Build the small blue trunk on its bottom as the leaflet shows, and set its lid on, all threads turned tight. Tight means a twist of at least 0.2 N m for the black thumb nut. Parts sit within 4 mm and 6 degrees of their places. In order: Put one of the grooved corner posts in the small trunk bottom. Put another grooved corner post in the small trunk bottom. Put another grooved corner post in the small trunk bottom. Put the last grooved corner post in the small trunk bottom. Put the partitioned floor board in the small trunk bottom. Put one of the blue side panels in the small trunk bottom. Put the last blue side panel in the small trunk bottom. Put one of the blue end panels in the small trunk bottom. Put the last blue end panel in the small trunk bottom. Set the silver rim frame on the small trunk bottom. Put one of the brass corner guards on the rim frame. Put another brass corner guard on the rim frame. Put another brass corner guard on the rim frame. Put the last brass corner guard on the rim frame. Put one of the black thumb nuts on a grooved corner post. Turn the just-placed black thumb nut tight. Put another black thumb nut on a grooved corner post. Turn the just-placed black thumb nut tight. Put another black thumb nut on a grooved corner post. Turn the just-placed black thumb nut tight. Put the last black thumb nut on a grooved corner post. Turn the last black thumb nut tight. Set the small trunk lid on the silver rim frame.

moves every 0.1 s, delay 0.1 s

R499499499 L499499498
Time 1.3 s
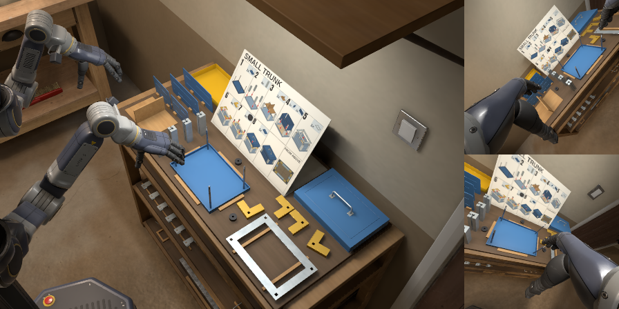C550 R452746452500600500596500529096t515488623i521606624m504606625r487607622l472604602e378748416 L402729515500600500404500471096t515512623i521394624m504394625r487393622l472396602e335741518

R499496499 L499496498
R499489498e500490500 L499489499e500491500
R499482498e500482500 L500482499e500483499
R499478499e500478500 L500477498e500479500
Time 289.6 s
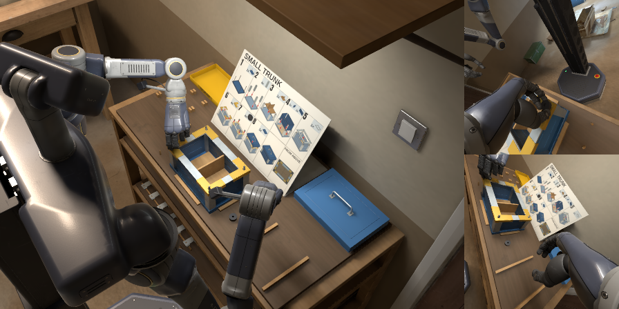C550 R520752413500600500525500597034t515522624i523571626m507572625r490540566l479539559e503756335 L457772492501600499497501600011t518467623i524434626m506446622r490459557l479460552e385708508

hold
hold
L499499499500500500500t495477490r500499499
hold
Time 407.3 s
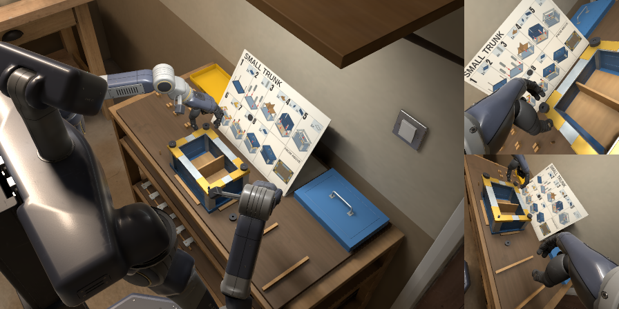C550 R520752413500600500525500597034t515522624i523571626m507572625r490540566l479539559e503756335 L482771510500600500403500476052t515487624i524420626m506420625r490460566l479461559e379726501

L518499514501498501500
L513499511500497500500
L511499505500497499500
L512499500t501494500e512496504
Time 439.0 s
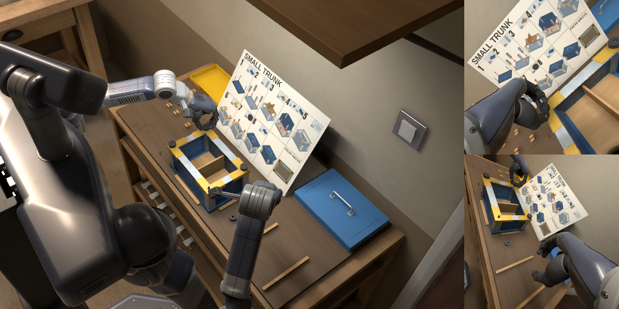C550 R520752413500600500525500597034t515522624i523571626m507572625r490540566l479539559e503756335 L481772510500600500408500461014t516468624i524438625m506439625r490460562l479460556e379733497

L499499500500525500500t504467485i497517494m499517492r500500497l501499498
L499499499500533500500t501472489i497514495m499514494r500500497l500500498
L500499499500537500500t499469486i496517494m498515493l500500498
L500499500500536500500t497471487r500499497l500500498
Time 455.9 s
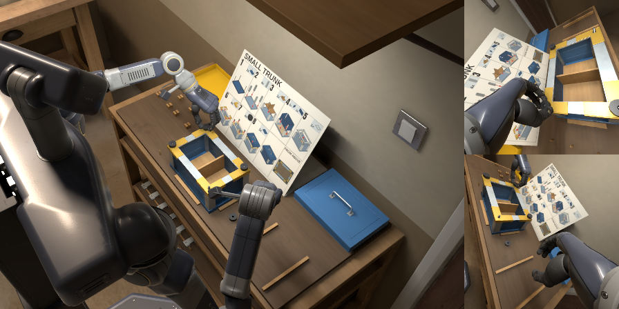C550 R520752413500600500525500597034t515522624i523571626m507572625r490540566l479539559e503756335 L481772512500600500408500540012t528465623i524433626m505443624r490458556l478459551e385725503

Lt499503500i500497500m500496500
Lt499503500i500496500m500495500
Lt492510501i500493500m501488501r500500503l500501501
Lt489512501i500497500m501488501r500501504l501502505
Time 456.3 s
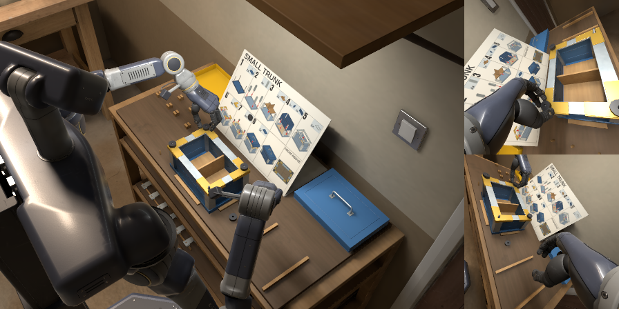C550 R520752413500600500525500597034t515522624i523571626m507572625r490540566l479539559e503756335 L481771512500600500409500540022t527470624i524429626m505437624r490459557l478459551e385725503

Lt490508501i499500500m501492501r500501507
Lt494503500i500502500
Lr500500504l500500504
Lt498499500l500500504
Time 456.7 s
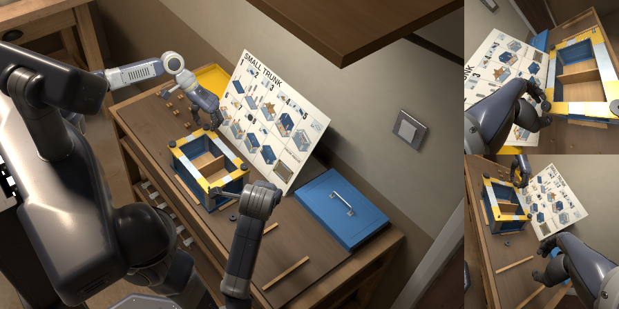C550 R520752413500600500525500597034t515522624i523571626m507572625r490540566l479539559e503756335 L481771512500600500409500540034t516478624i524428626m506429625r490460563l479461556e385725503

L499499498500499500500r500500502
L499498496500491500500r500500502
L498499494500481500500
L498499495500470500500
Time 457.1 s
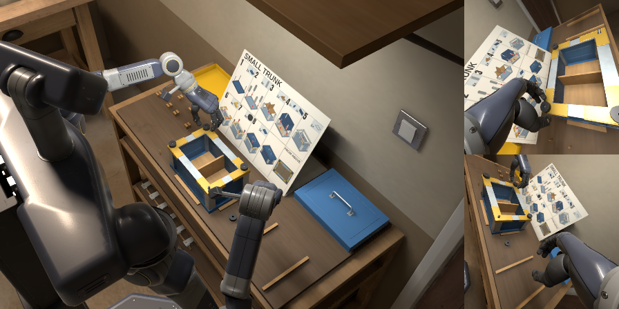C550 R520752413500600500525500597034t515522624i523571626m507572625r490540566l479539559e503756335 L481771511500600499404500527034t515477624i524428626m506429625r491460566l479461560e382726502

L499499497501462500500e487506493
L499499498501458500500e494516490
L500499498500457500500
L500499499500462500500
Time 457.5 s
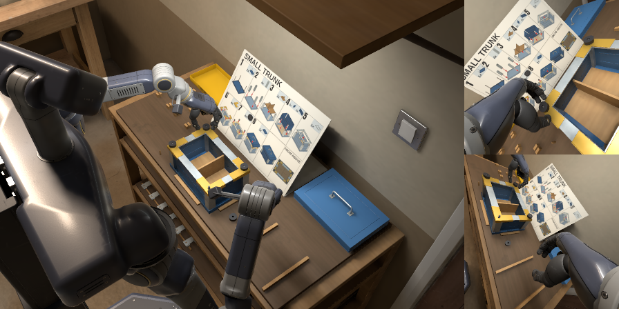C550 R520752413500600500525500597034t515522624i523571626m507572625r490540566l479539559e503756335 L481771510500600500406500466034t515477624i524428626m506429625r491460566l479461560e379731498

L500499499500471500500
L500499499500483500500
hold
L499500499501499500500
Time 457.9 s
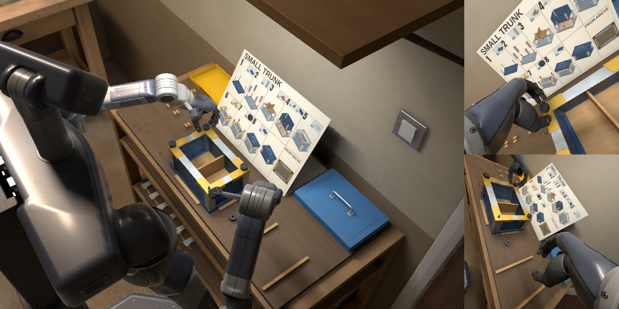C550 R520752413500600500525500597034t515522624i523571626m507572625r490540566l479539559e503756335 L481771510500600499419500441034t515477624i524428626m506429625r491460566l479461560e382735497

hold
hold
L500500500
L500501500499500501500t500496500i500505500m501503501
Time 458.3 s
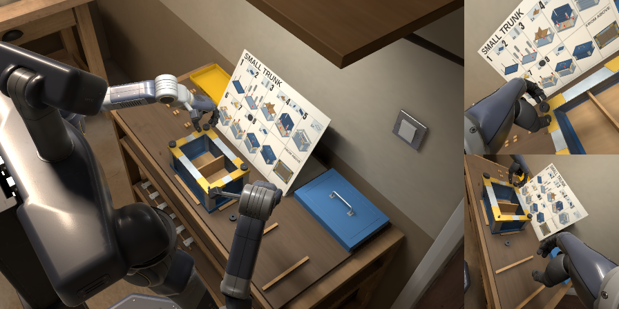C550 R520752413500600500525500597034t515522624i523571626m507572625r490540566l479539559e503756335 L481771510500600500419500441034t515477624i524428626m506429625r491460566l479461560e382735497

Lt500495500i500506500m501504501
Li500506500m500504500
Lt500496500i500506500m500506500
Lt500496500i500506500m500506500
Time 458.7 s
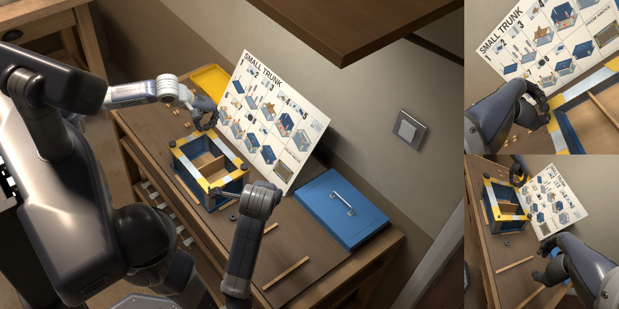C550 R520752413500600500525500597034t515522624i523571626m507572625r490540566l479539559e503756335 L481772510500600499419499441023t515472624i524435626m506433625r491460566l479461560e382735497

Lt500496500i500506500m500505500
Lt500496500i500501500m500501500
Lt501487496i498508497m499507497r500500499l500500499
Lt502474490i497514495m499513494r500500497l500500497
Lt504464483i496520492m499519491l501500497
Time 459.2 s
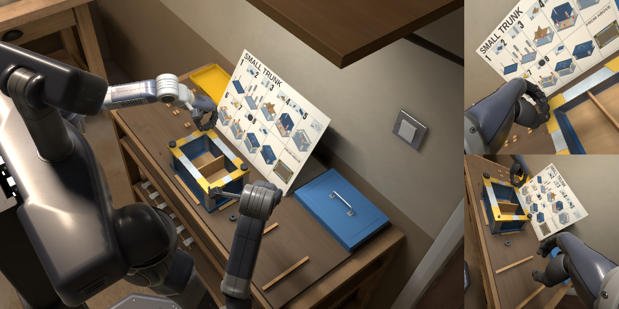C550 R520752413500600500525500597034t515522624i523571626m507572625r490540566l479539559e503756335 L481772510500600499419499441016t516469624i524438626m506437625r491460565l478461559e382735497

L499499499500502500500i497520492m499518491r500500497
L499499500500508500500i497521492m499519491r499500497l501499498
L498499500500516500500t502466484l500500498
L497499501500526500500m501517492r500500497l500500498
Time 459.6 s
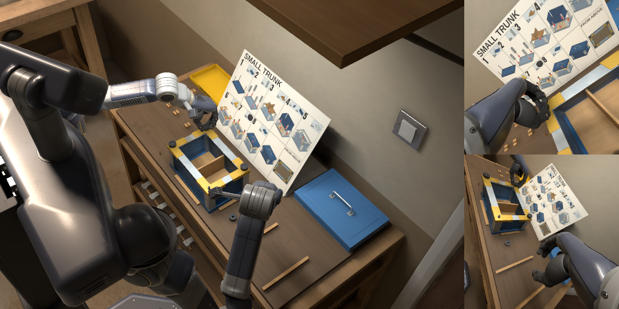C550 R520752413500600500525500597034t515522624i523571626m507572625r490540566l479539559e503756335 L481772510499600499414499448014t518468624i524438626m504439625r490460562l479460556e382734497

L496499502500533500500r500499497l500500498e490483506
L496499503500536499500e495484507
L496499503500536499500t494469485i495521491r500499497l500499498
L497499502500531500500t491469484l500499498
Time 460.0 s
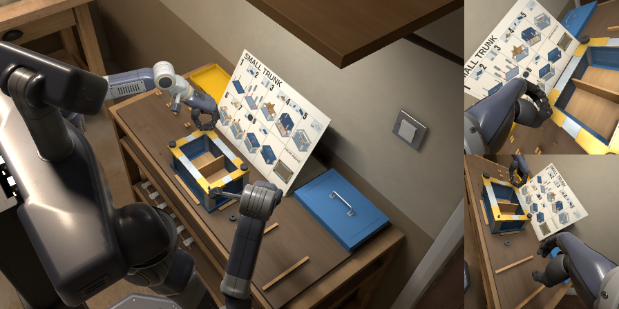C550 R520752413500600500525500597034t515522624i523571626m507572625r490540566l479539559e503756335 L481772511500600500400500495012t524466623i526437626m506440625r490459559l479460553e378729499

L498499501500524500500t491470485i495525490m499514493r500499498
L498498500500514500500
Lt489470485i494526489r499499499l500499499
Lt489470485i490523490r499499499
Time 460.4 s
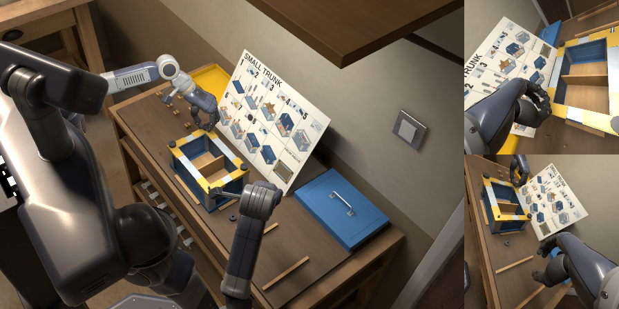C550 R520752413500600500525500597034t515522624i523571626m507572625r490540566l479539559e503756335 L480772511500600499403500524008t523464623i531440626m504441624r490458556l478459552e381727501

Lt497470485i490518492m501514492
L500500500500500500500
L500500500
hold
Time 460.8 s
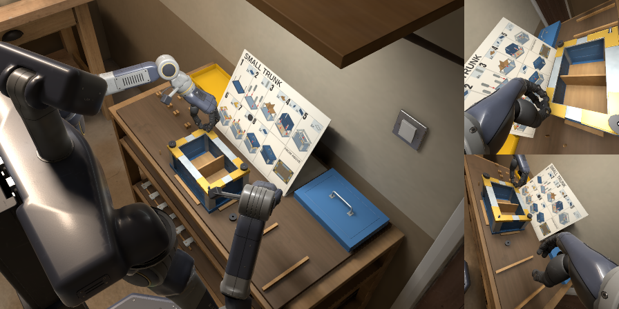C550 R520752413500600500525500597034t515522624i523571626m507572625r490540566l479539559e503756335 L480772511500600499403500524009t523463623i529437626m504440624r490458556l478458551e381728501

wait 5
Lt498473487r500499500
Lt498486495i496510497m501507497
L500498501501500500500t499500500i500499500m500500501r500501500
Lt499501500i500498500m500498500r500501500
Lt499502500i500498500m500497500
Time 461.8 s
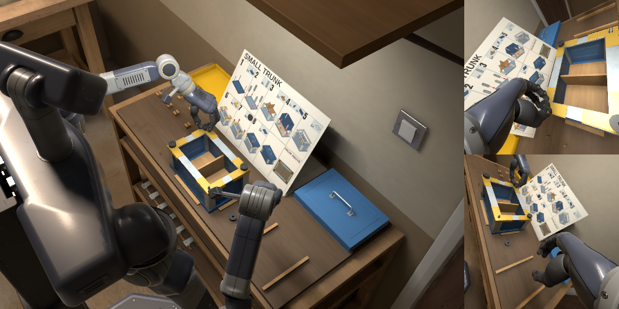C550 R520752413500600500525500597034t515522624i523571626m507572625r490540566l479539559e503756335 L480772512500600500403500524013t524465623i529434627m504440625r490458556l478458551e382727501

Lt499503499i500497499m500496499
Lt496509500i498493499m500490500r500501502l500501502
L499499499t493512501i496493499m501490501r500501503l500501503
L499499499t493510502i496497500m502494501r500501507l501502506
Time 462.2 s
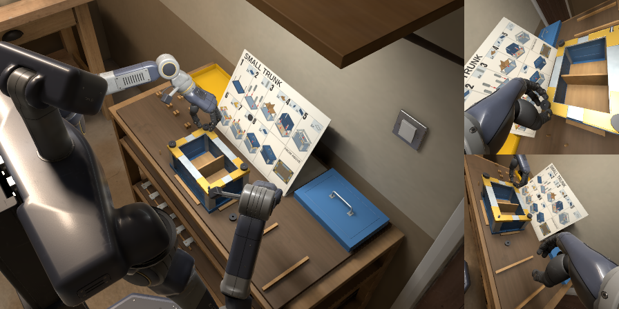C550 R520752413500600500525500597034t515522624i523571626m507572625r490540566l479539559e503756335 L480772512500600500403500524029t521473623i527428626m504431625r490459558l478459553e382727501

Lt495505501r500501506l501501504
Li498502500m501500500l500500503
R498503501500501500500 Lr500501503l500500502
R496507504500502500500 Lt499500500r500500502
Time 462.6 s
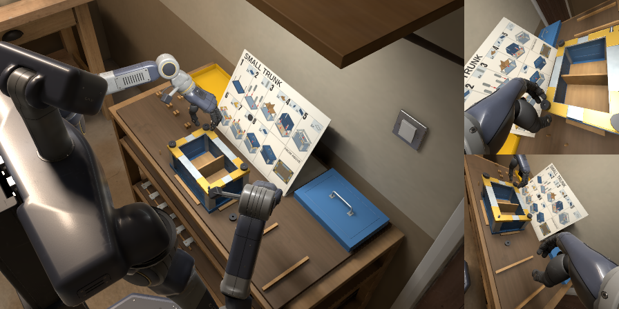C550 R520752413500600500525500597034t515522624i523571626m507572625r490540566l479539559e502756335 L480771512500600500403500524034t516478624i524428626m506429625r490460564l478460557e382727501

R492516510500505500500 L499498499r500500502
R489526517500509500500 Ll501500501
R485535523500511500500 L499495499r500500501
R482541527500513499500 L499490499
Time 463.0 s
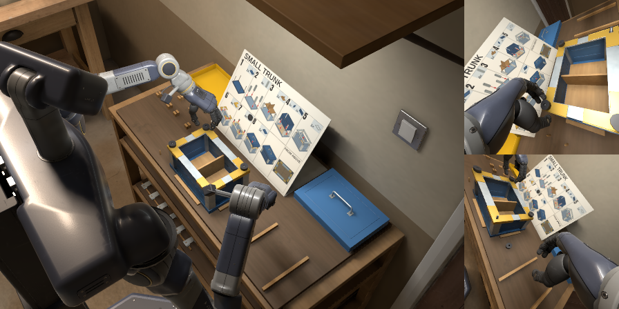C550 R515764420499600500537500593034t515522624i523571626m507572625r490540566l479539559e493762339 L480771512500600500403500524034t515478624i524428626m506429625r490460566l479460559e381727501

R481543529500514499500 L493484501l500501501
R481543529501514499500e469511510 L485478504499499500500
R482541526501513499500e477507508 L473477510499497501500
R484535523500512500500e485504509 L462480516500496501500
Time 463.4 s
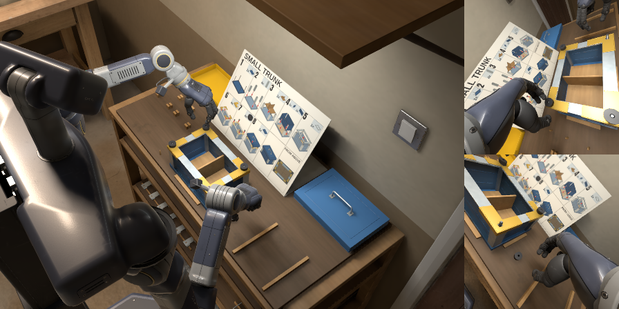C550 R508780432500600500553500585034t515522624i523571626m507572625r490540566l479539559e481767343 L476763514500600499403500523034t515478624i524428626m506429625r490460566l478461559e379725501

R488526517500509500500e494502507 L454484521500496500500
R493516510501505499500 L451487522500495500500
R497508504501503500500 L450487522500495500500e469495485
L450487522500495500500e472493485
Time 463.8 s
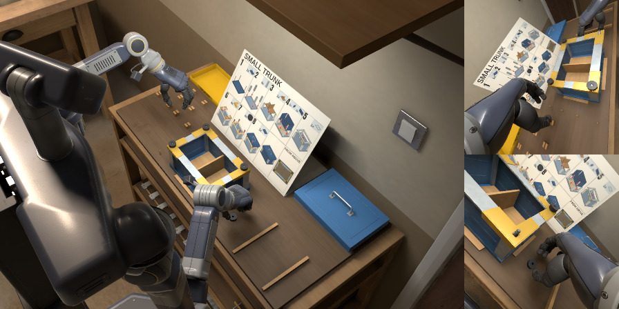C550 R503791439500600500563500578034t515522624i523571626m507572625r490540566l479539559e477768346 L452756525500600499401500514034t515478624i524428626m506429625r490460566l478461560e362722495

L453488521501496500500e477494486
L459490518500496501500e483495489
L469493514500497501500e489496493
L481495508500498500500e494497496
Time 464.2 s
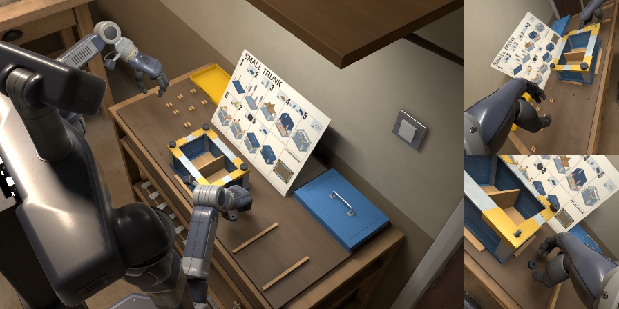C550 R504791439500600500563500577034t515522624i523571626m507572625r490540566l479539559e477768346 L434752533500600500400500508034t515478624i524428626m506429625r490460566l478461560e353720489

L491497503
L497498500
hold
hold
hold
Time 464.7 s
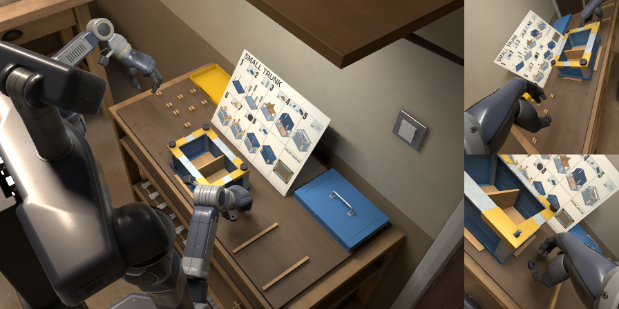C550 R504791439500600500563500577034t515522624i523571626m507572625r490540566l479539559e477768346 L432751534500600499400500508034t515478624i524428626m506429625r490460566l478461560e353719489

hold
R500502499
R500505499
R500509498
R500512498
R500513499
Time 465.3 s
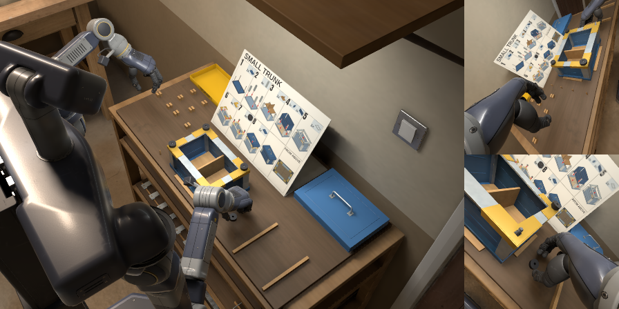C550 R504794439500600500563500577034t515522624i523571626m507572625r490540566l479539559e473769345 L432751534500600499400500508034t515478624i524428626m506429625r490460566l478461560e353719489

R500511499
R500507498
R500504498
hold
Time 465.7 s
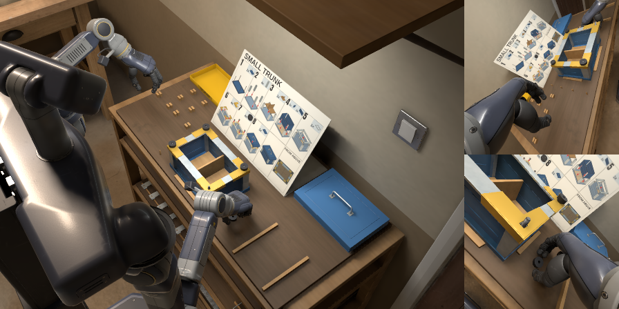C550 R504798439500600500563500578034t515522624i523571626m507572625r490540566l479539559e469769345 L432751534500600499400500508034t515478624i524428626m506429625r490460566l478461560e353719489

R499500499500500499500
hold
Rt500503500i500495500m500495500
R500500498t500504500i500494500
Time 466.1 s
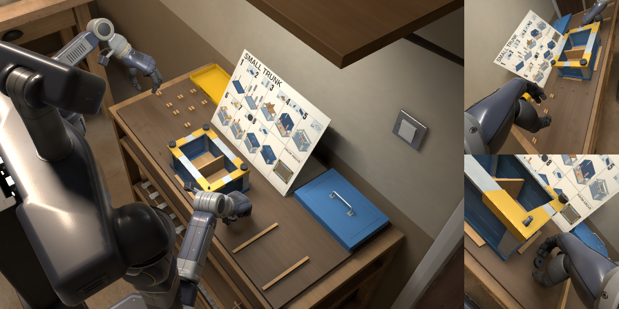C550 R504799439501600500563500578034t515522624i523571626m507572625r490540566l479539559e469769345 L432751534500600499400500508034t515478624i524428626m506429625r490460566l478461560e353719489

Rt500504500i500494500m500495500
Rt500504501i500494500m500494500
Rt500504500i500494500m500495500
Rt500504500i500494500m500494500
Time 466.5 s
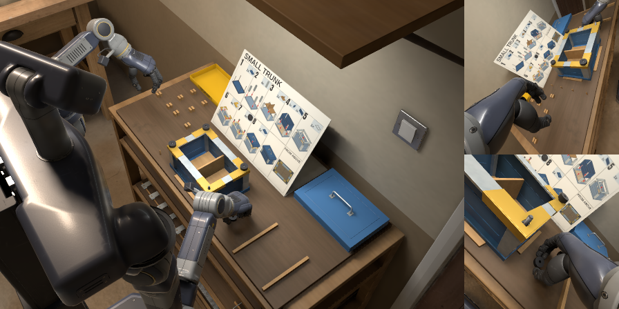C550 R504799439501600500563500577022t515527625i524563626m507564626r490540566l479539559e468769345 L432751534500600499400500508034t515478624i524428626m506429625r490460566l478461560e353719489

Rt500501500i500498500m500494500
Ri500499499m500494500
Rt501506499i499495499m499499499
Rt501511497i499493498m499498498r500500497l500500498
